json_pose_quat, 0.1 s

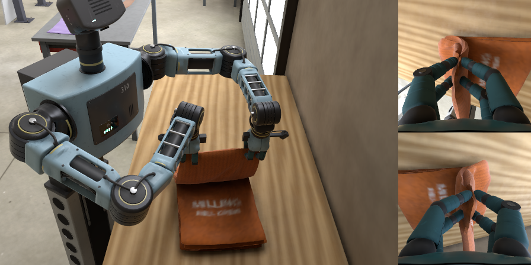R 270 145 241, -16 25 -96, -54 79 30, 0, tips 19 5 128, 19 21 129, -19 13 128, -19 -7 126. L 447 263 245, -17 24 -95, 54 -79 -30, 2, tips 19 0 130, 19 -18 131, -19 -23 130, -19 -3 128. Base. Camera 732 -631 1018, -38 70 -60, 87 50 3
{"right": {"position": [0.270, 0.145, 0.241], "rotation": [0.043, 0.290, -0.945, -0.144], "gripper": 0.000, "thumb": [0.019, 0.005, 0.128], "index": [0.019, 0.021, 0.129], "middle": [-0.019, 0.013, 0.128], "ring": [-0.019, -0.007, 0.126]}, "left": {"position": [0.447, 0.263, 0.245], "rotation": [0.143, -0.945, -0.291, 0.048], "gripper": 0.002, "thumb": [0.019, 0.000, 0.130], "index": [0.019, -0.018, 0.131], "middle": [-0.019, -0.023, 0.130], "ring": [-0.019, -0.003, 0.128]}, "base": [0.000, 0.000, 0.000]}

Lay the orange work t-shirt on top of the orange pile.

{"right": {"position": [0.283, 0.126, 0.221], "thumb": [0.018, 0.027, 0.110], "index": [0.019, -0.019, 0.105], "middle": [-0.019, -0.018, 0.107], "ring": [-0.019, 0.020, 0.107]}, "left": {"position": [0.460, 0.245, 0.224], "rotation": [0.142, -0.945, -0.290, 0.046], "gripper": 0.000, "thumb": [0.019, -0.028, 0.109], "index": [0.019, 0.028, 0.098], "middle": [-0.019, 0.017, 0.106], "ring": [-0.019, -0.038, 0.095]}}
